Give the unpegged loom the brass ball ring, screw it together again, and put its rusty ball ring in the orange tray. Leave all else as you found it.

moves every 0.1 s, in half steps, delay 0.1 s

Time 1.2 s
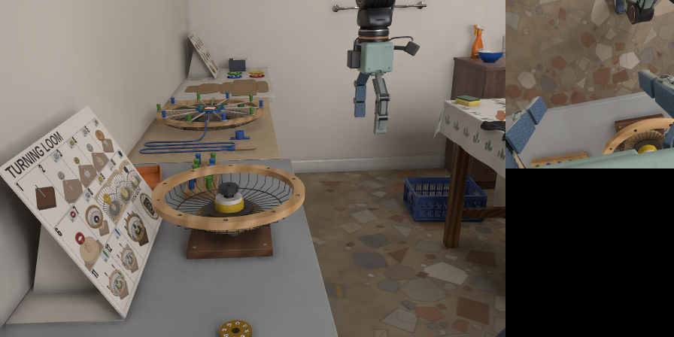C520 R563572515500600500508500400138e583471435

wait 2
B501497500
B502494500
B503491499
B504489499
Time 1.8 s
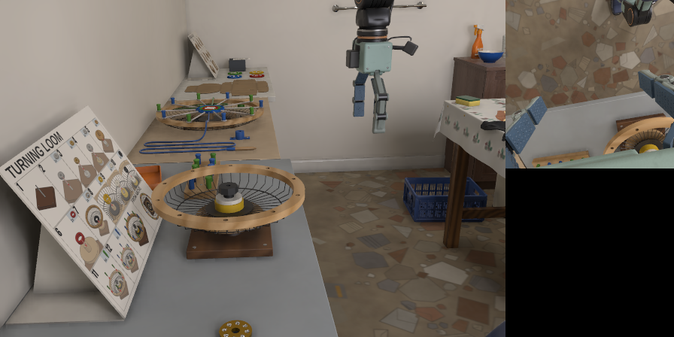C520 R563572516500600500508500400138e582471436

B504486499
B505483499
B506481499
B507478499
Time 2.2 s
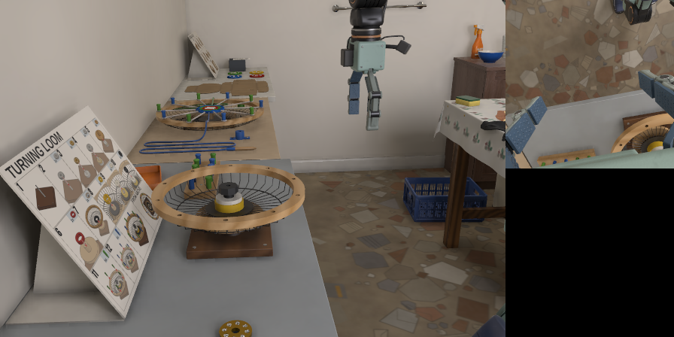C520 R561572523500600500507500400138e580471442

B508476498
B509474498
B509472498
B510469498
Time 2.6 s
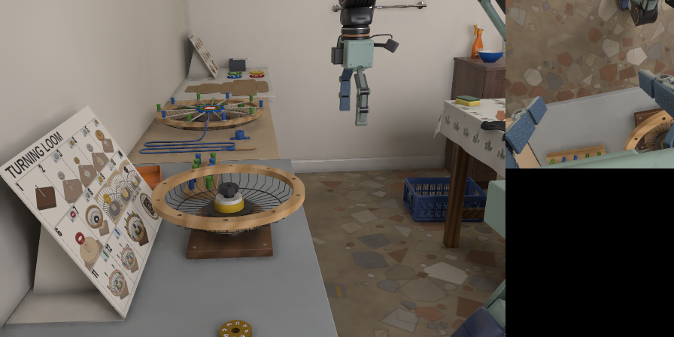C520 R557572534500600500507500400138e576471452

B510468498
B511466498
B511466498
B512465498
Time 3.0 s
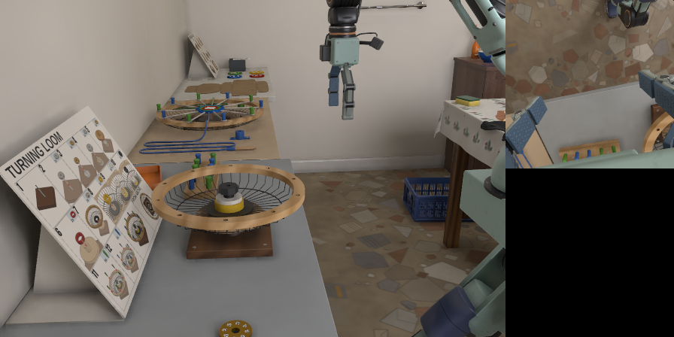C520 R552572548500600499506499400138e571471466

B512462498
B512462497
B512462497
B513461497
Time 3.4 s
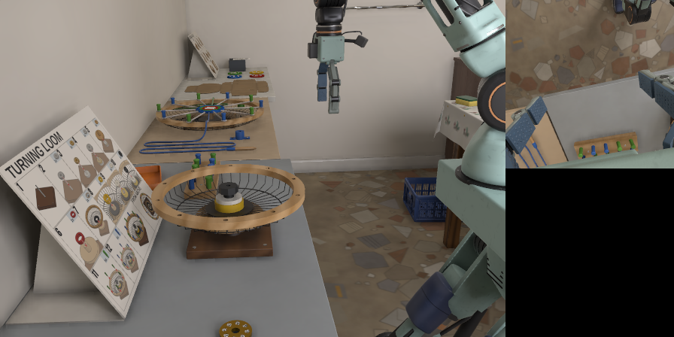C520 R547572565500600499505499400138e565471483

B513461498
B512462498
B512461498
B512461497
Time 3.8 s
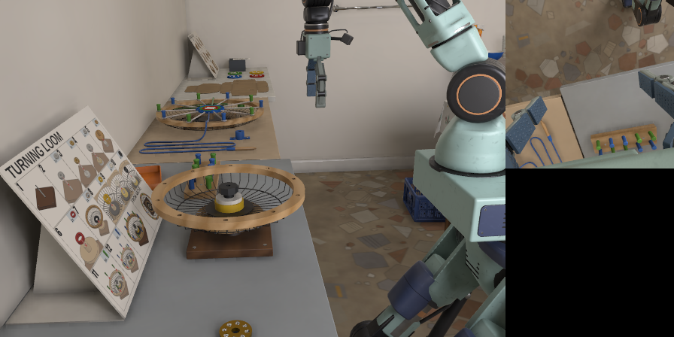C520 R541572582500600499505499400138e559471500

B513462497
B513462497
B512463498
B511465498
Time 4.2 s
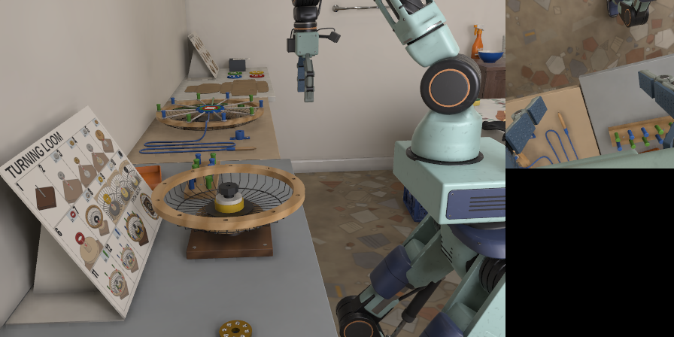C520 R535572600500600499504499400138e553471517

B510467498
B510467498
B510469498
B510471498
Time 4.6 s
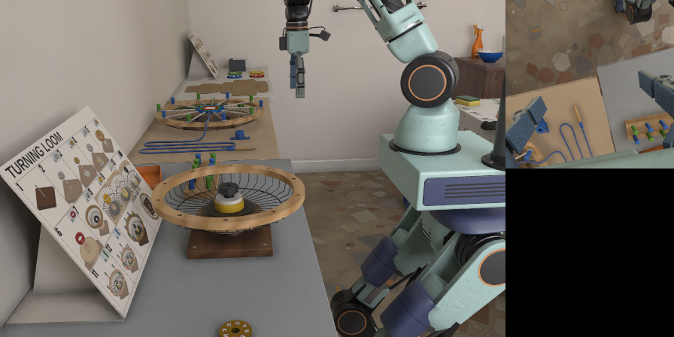C520 R531572615500600499503499400138e548471532

B509473498
B508475498
B507478499
B506480499
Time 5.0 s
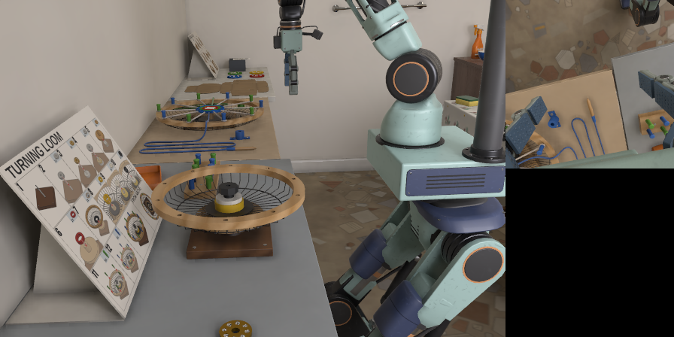C520 R528572627500600499503499400138e544471545

B506483499
B505485499
B504488499
B503491499
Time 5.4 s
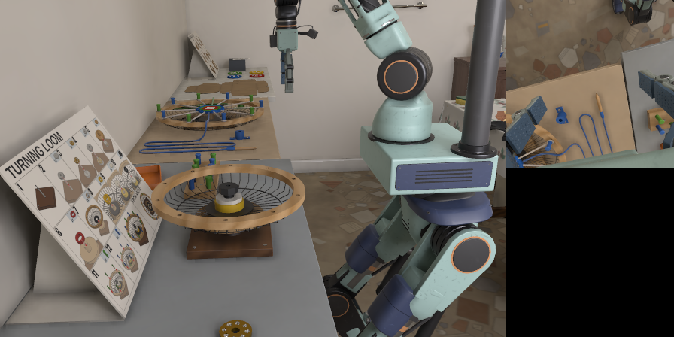C520 R525572634500600499503499400138e541471553

B502493499
hold
B500498500
hold
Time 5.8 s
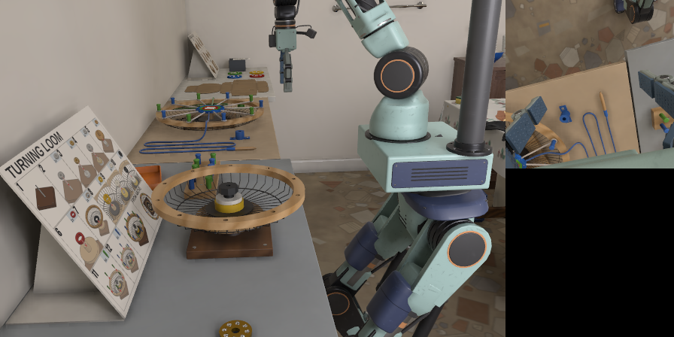C520 R525572637500600499502499400138e540471556

hold
hold
R496500482500508500460
R491500462502516500460
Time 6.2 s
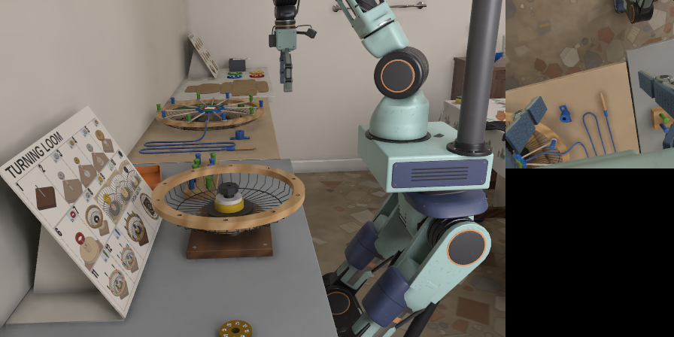C520 R525572636500600499502499400138e540471556

R484498436502524500460
R478500419500532500460
R475500405500540500460
R475500401498542500460
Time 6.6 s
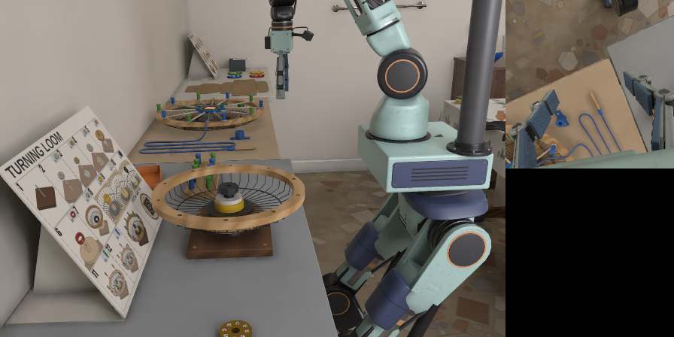C520 R522572624500600500484500401105e543466546

R475500399498542500465e532478437
R475500399498542500500e536480441
R473500397498542500500
R473500399498542500500
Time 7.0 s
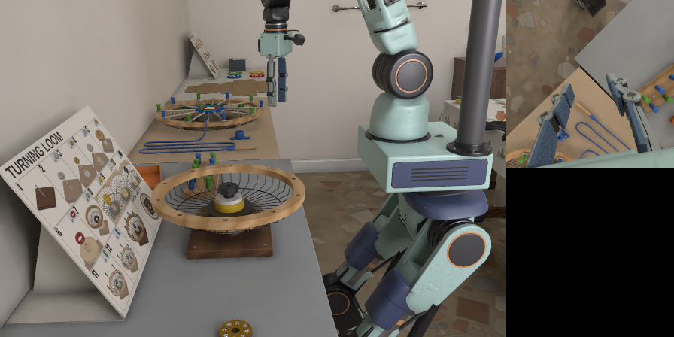C520 R516572599500600501451500413056e551461532

R473502397498542500500
R473500397498542500500
R473500395498544500500e554488487
R475500399498542500500
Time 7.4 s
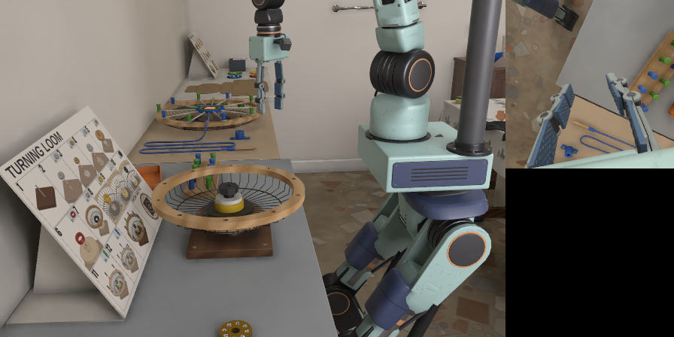C520 R510572577500600501426501433056e564457525

R473500393498544500500
R473500397498544500500
R473502395498548500500
R475502395498552500500
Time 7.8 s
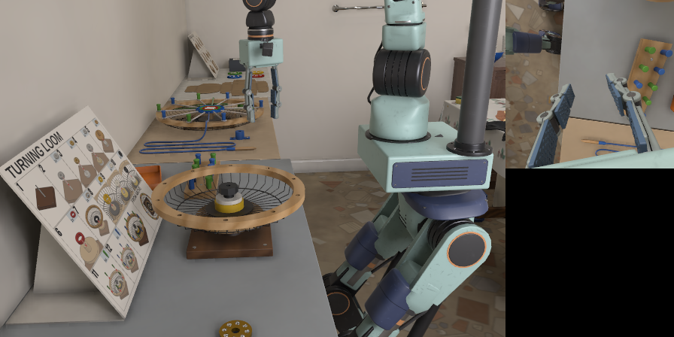C520 R504572554500600501408501461056e573455526

R475504397498556500500e495502472
R475506399498558502500e484504442
R473506397498562502500e482508424
R473506399498562502500e484514416
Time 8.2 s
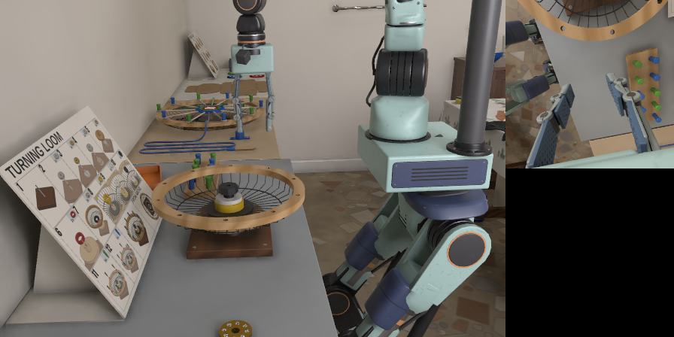C520 R499573532500600501400500502056e572456520

R473508399498564500500e484522412
R473508397498564500500e488528410
R473508397498564502500
R473508399498564502500
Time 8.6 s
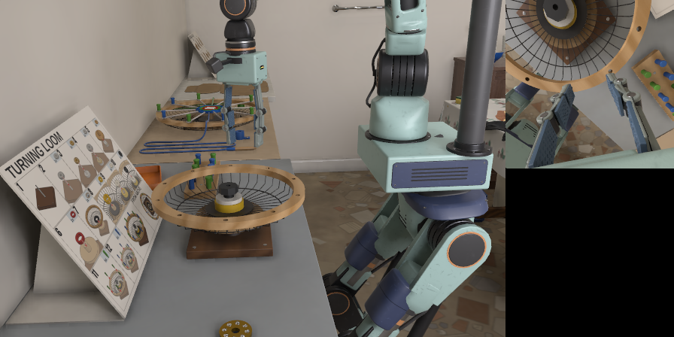C520 R493575509500600501412500548056e569461500

R475508401498560500500
R478508411498554500500
R480506427498548502500
R484508442498540502500
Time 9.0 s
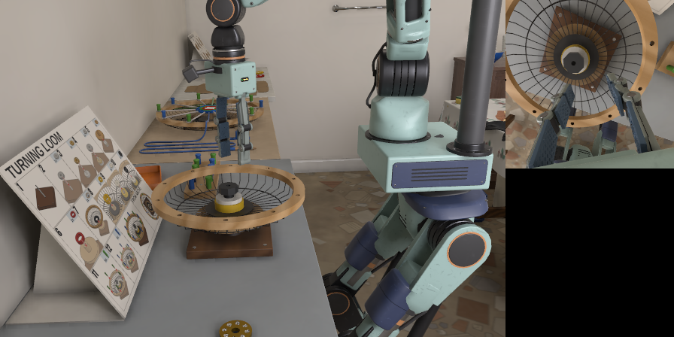C520 R488577489500600501442500581056e567469482

R491514466498532500500
R496520482498526500500
R498514494498516500500
R500504500
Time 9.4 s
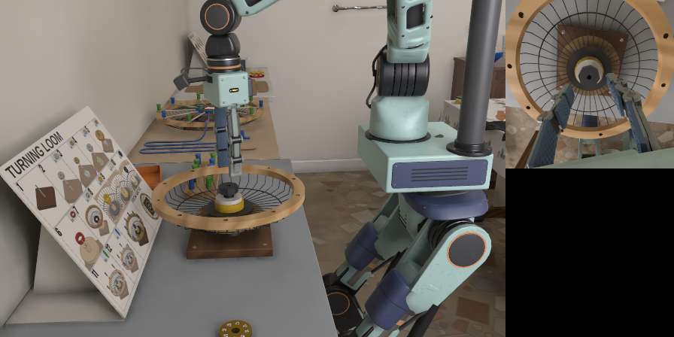C520 R486580482500600500462500592056e566475474

hold
hold
R498514500
R498528498
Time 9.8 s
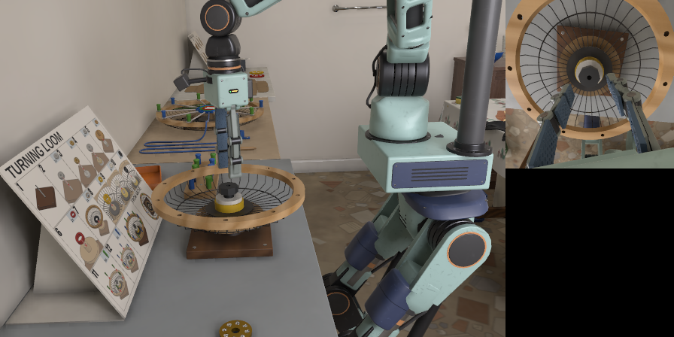C520 R486580482500600500462500593056e566475473

R498540498
R498544498
R498538500
R500528500
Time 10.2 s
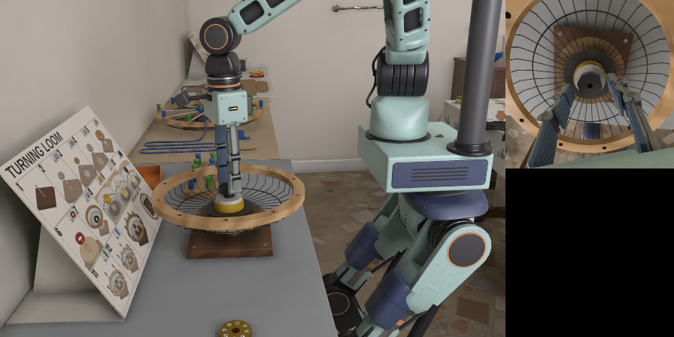C520 R486589481501600500462500593056e563478471

R500514500
hold
hold
R500498500502500500471
hold
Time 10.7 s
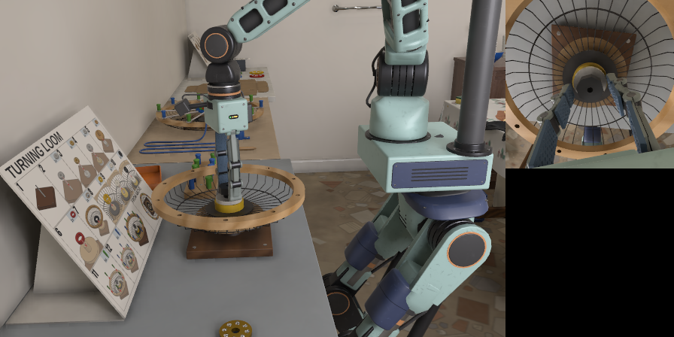C520 R486592481500600500462500593056e561479470

hold
hold
hold
hold
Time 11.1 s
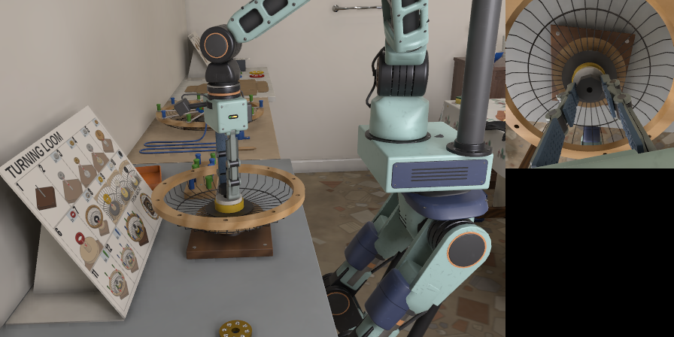C520 R486592481500600501462500593038e562479470

R500500498498494500500
R500500498498470500500
R500500498500440500500
R500500498500414500500e493478530
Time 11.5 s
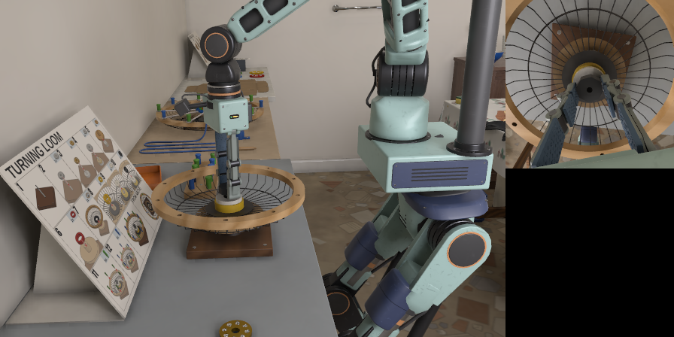C520 R486592482500600500455500589038e561479471

R500500498500396500500
R502500498500388500500
R502500498500388500500
R502500498500388500500
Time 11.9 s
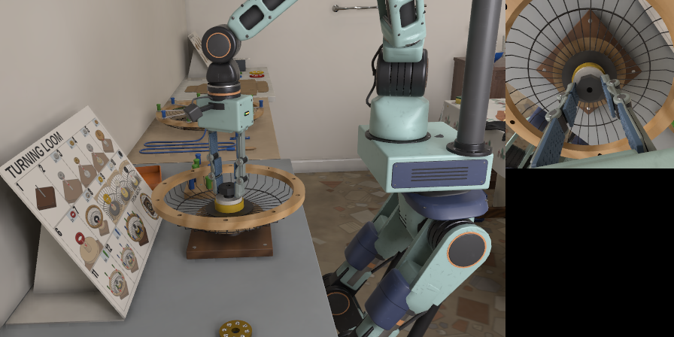C520 R485592482500600501407500537038e559473478

R502500498500386500500e487482536
R502500498500388500500
R504500498500386498500
R504500498500386498500
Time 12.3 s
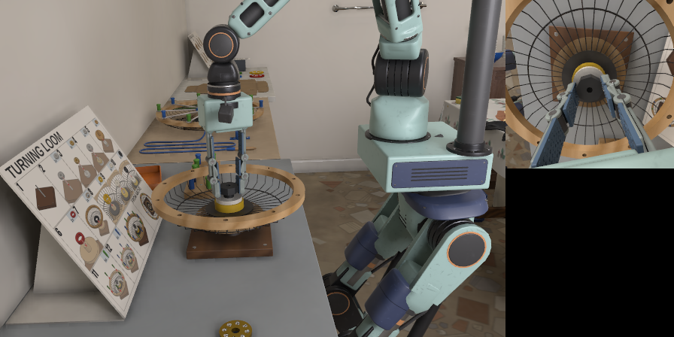C520 R485592482499600500410500456038e556469487

R504502498500388498500
R504502498500388498500
R504502498500390498500e491494522
R506500500502388498500
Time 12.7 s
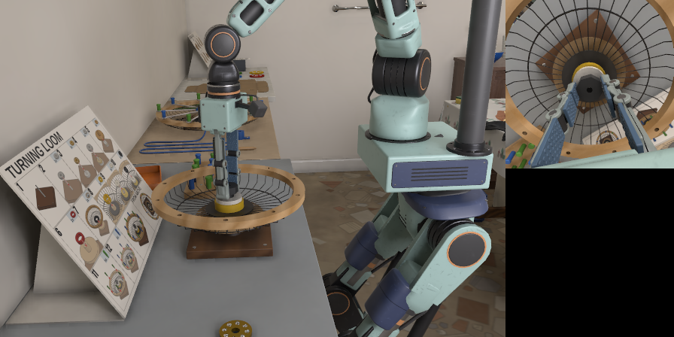C520 R485592481499600500474499404038e553467494

R506500500502390500500
R506500500502390500500
R506500500502390498500
R504500500502386500500
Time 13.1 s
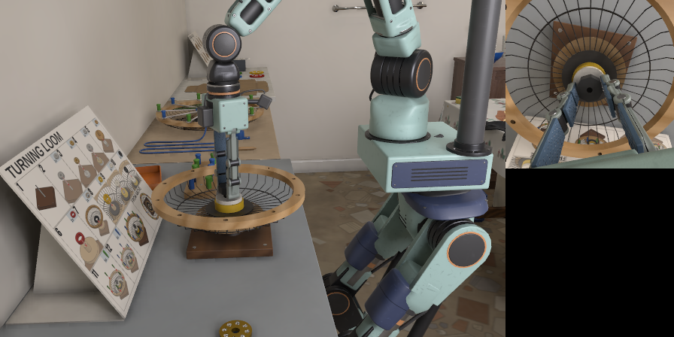C520 R485592481500600499553499415038e551466500

R504500502502386500500
R504500502502388500500
R504500502502388500500e494498514
R504500502502388500500
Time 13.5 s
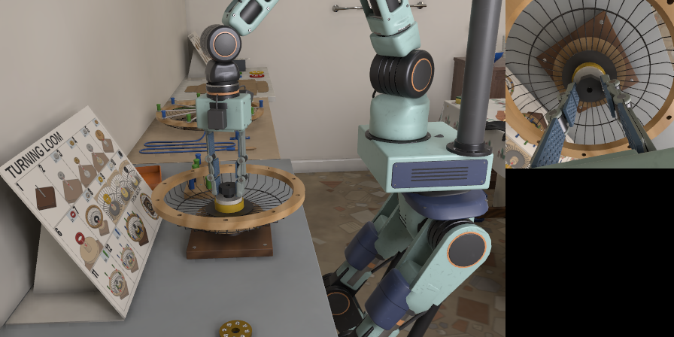C520 R485592481500600499596499473038e549465505

R504502502502388500500
R502502502500386500500
R502502502500386500500
R502502502500386500500
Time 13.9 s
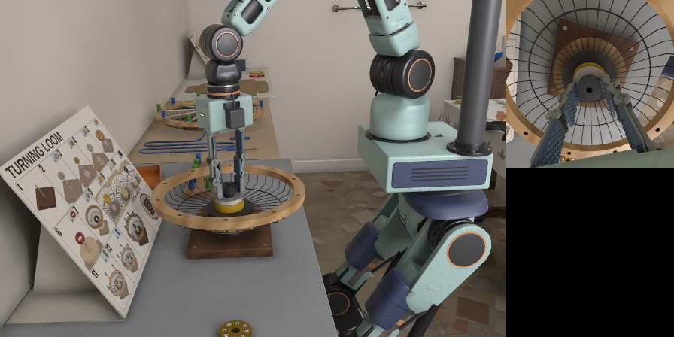C520 R485592481500600500579500562038e547465508

R502502502500390500500
R500502502500390500500e494500514
R500502500500394500500
R500502500502414500500
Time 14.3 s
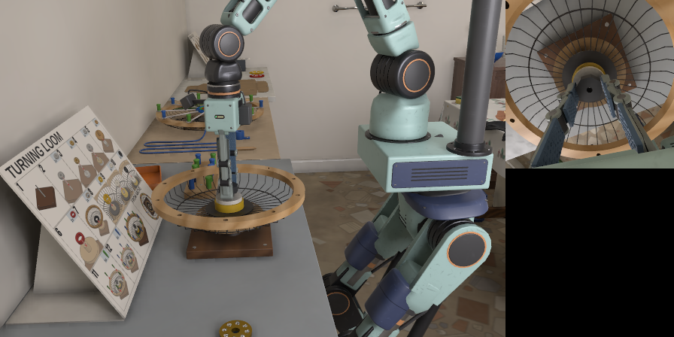C520 R486591481500600500516500599038e545465513

R502502500500438500500e487502524
R502502500500456500500e481504537
R500502500500478500500
hold
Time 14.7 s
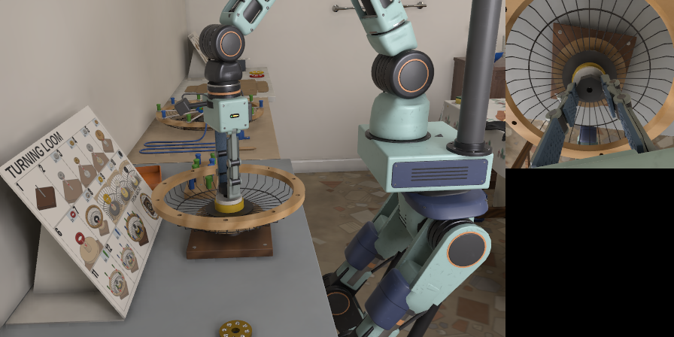C520 R486591481500600500455500589038e543465518

hold
R502502498500500500512
hold
hold
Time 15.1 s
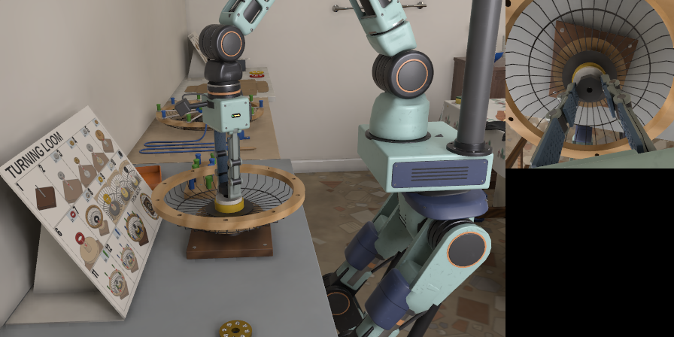C520 R486591481500600500452500588039e542465519

hold
R498500502500512500500
R498500500500538500500
R500500500500566500500
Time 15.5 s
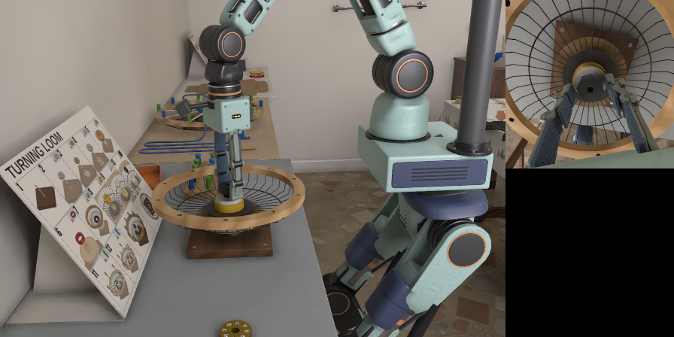C520 R486592481500600500455500589050e542465519

R500498500500590500500
R500498500500606500500
R500500500500608500500
R500500500500608500500
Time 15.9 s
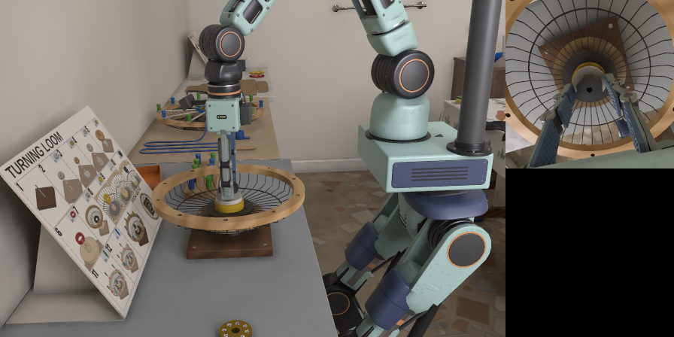C520 R486591481500600500518500598050e544465516

R500500500500610500500
R500500500500608500500
R500500500500610500500
R500500500500610500500
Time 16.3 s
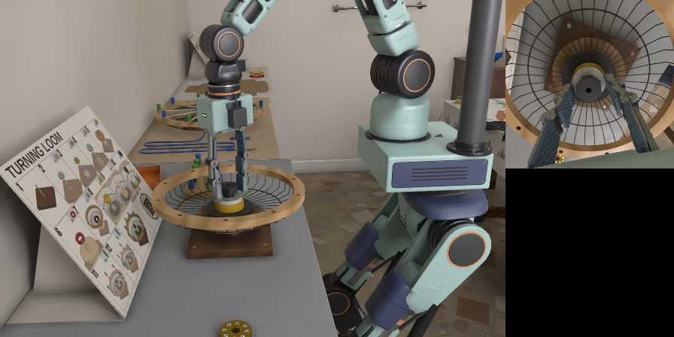C520 R486592481501600500585500553050e545465512

R500500500500610500500
R500500500500612500500
R500500500500608500500
R500500500500610500500e511502476
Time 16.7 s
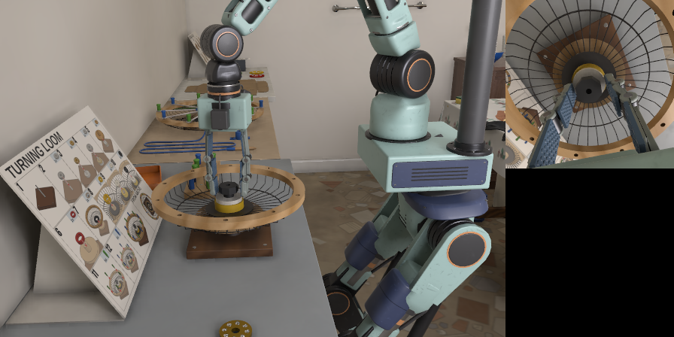C520 R486592481500600500596500473050e547465508

R500500500500610500500
R500500500500610500500
R500500500500608500500
R500500500500610500500
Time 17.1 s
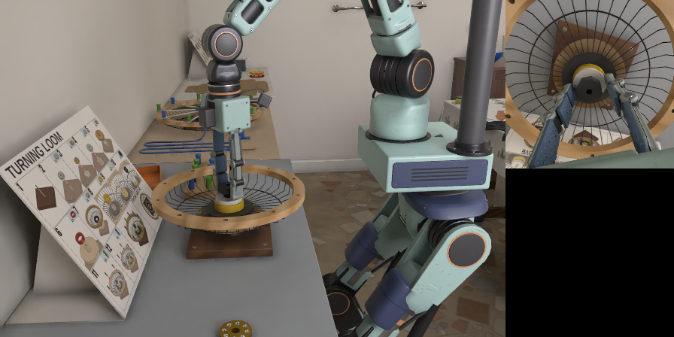C520 R486591481500600500544500410050e550465503

R500500500500612500500
R500500500500608500500
R500500500500608500500e513504472
R500500500500610500500
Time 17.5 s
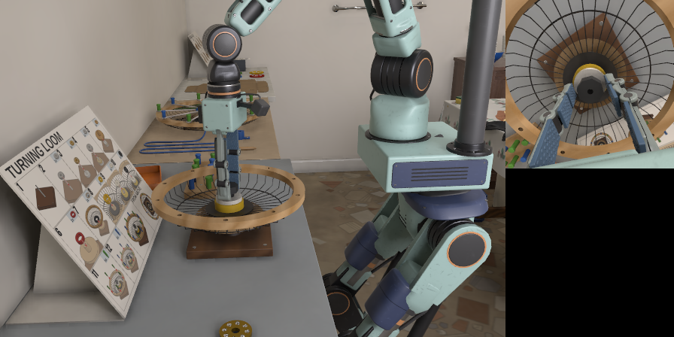C520 R486592481500600500462500407050e551466499

R500500500500610502500
R500500500500610502500
R500500500498610500500
R500500500498610500500
